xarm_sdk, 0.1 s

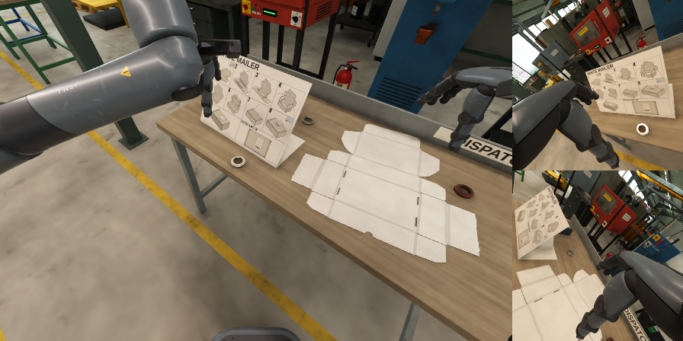R 480 -358 1146, 14 0 -99, 99 1 14, 96, tips 17 -13 122, 29 106 123, 6 107 125, -18 107 121. L 580 102 1147, 14 0 -99, -99 -1 -14, 96, tips 17 13 122, 29 -106 123, 6 -107 125, -18 -107 121. Base. Head 0 50. Camera 128 0 1414, 64 0 -77, 0 -100 0
right.set_servo_cartesian([480.3, -358.0, 1146.1, 171.8, 0.0, 90.3])
right.set_gripper_position(850)
right.move_thumb(16.8, -12.7, 121.9)
right.move_index(29.1, 106.0, 123.5)
right.move_middle(5.6, 107.0, 124.6)
right.move_ring(-18.0, 106.8, 121.1)
left.set_servo_cartesian([580.3, 102.0, 1146.6, -171.9, -0.2, -89.5])
left.set_gripper_position(850)
left.move_thumb(16.9, 12.6, 122.0)
left.move_index(29.1, -106.0, 123.5)
left.move_middle(5.6, -106.9, 124.6)
left.move_ring(-18.0, -107.0, 121.0)
base.move(0.0, 0.0, 0.0)
head.move(0.0, 50.0)

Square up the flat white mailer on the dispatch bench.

right.set_servo_cartesian([480.0, -357.9, 1146.3, 171.7, 0.0, 90.3])
left.set_servo_cartesian([580.0, 102.0, 1146.8, -171.9, -0.2, -89.5])
base.move(0.0, 0.0, -7.2)
